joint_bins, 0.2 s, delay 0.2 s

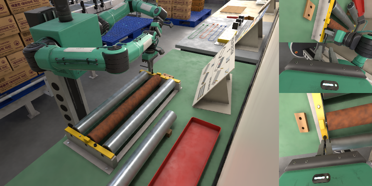R joints 93 -4 -96 89 93 -83 -76, 470 175 937, 1 2 -100, -19 -98 -2, 5. L joints -34 99 36 121 137 -65 25, 437 299 1053, -1 -70 -71, -1 -71 70, 24. Torso joints 601. Base. Camera 856 -779 1517, -36 72 -59, 91 41 -6

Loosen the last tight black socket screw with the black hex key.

132 130 132 131 129 126 128 0 126 137 129 133 131 139 132 55 128 128 128 128
